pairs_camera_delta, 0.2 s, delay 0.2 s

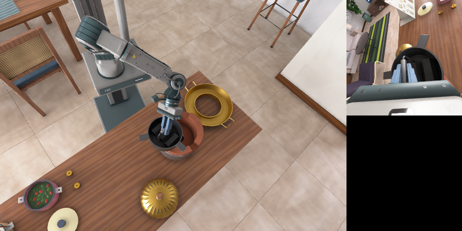R -36 69 907, -21 94 26, -67 -33 67, 15. Base. Camera 1143, 7 -45 -89

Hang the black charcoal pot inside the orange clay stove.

position x=+69 y=-26 z=+41 rotation rx=-0.8 ry=+2.6 rz=+4.8 grip=-15 | base forward=+0 left=+0 turn_left=+0.0
